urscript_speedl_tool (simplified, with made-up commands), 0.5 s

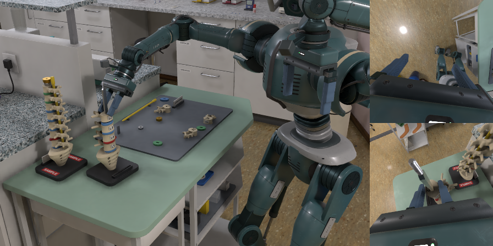R -275 595 1320, -42 73 -54, -79 -1 61, 33. L 257 378 880, 0 100 0, -46 0 89, 110. Base. Camera 1639, -1 44 90, 100 2 0

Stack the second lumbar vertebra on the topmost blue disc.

right: speedl(in_tool([-0.007, 0.000, 0.008, 0.00, 0.01, 0.00]), a=5)
right: rq_move(153)
left: speedl(in_tool([0.000, 0.000, 0.000, 0.00, 0.00, 0.00]), a=5)
left: rq_move(0)
set_base([0.000, 0.000, 0.000])
